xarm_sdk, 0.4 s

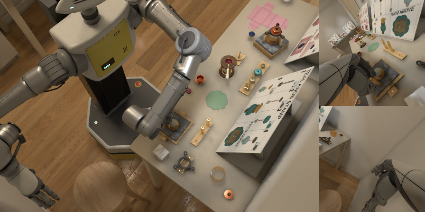R 384 -555 242, 0 0 -100, 100 0 0, 104, tips 9 -10 133, 25 112 135, 7 113 135, -11 113 131. L 465 -55 70, 0 0 -100, -6 -100 0, 22, tips 15 -31 134, 26 -70 136, 7 -70 135, -11 -44 71. Base. Camera 888 -371 1301, -36 26 -89, 71 70 -8
right.set_servo_cartesian([384.3, -554.5, 242.5, -179.9, 0.0, 90.0])
right.set_gripper_position(850)
right.move_thumb(8.8, -10.0, 133.1)
right.move_index(24.9, 112.2, 134.9)
right.move_middle(6.5, 112.7, 135.3)
right.move_ring(-11.4, 113.1, 131.4)
left.set_servo_cartesian([464.8, -55.1, 70.1, 179.8, 0.0, -3.5])
left.set_gripper_position(184)
left.move_thumb(15.4, -31.2, 134.0)
left.move_index(25.8, -70.3, 135.7)
left.move_middle(6.9, -69.5, 134.9)
left.move_ring(-10.6, -43.8, 71.2)
base.move(0.0, 0.0, 0.0)

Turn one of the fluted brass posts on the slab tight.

right.set_servo_cartesian([384.5, -554.3, 242.5, -179.9, 0.0, 90.0])
left.set_servo_cartesian([465.3, -54.4, 69.1, 180.0, 0.4, 48.8])
left.set_gripper_position(185)
left.move_thumb(15.6, -30.7, 134.0)
left.move_middle(6.9, -69.6, 134.8)
left.move_ring(-10.7, -44.1, 70.4)
base.move(0.0, -0.1, 0.0)
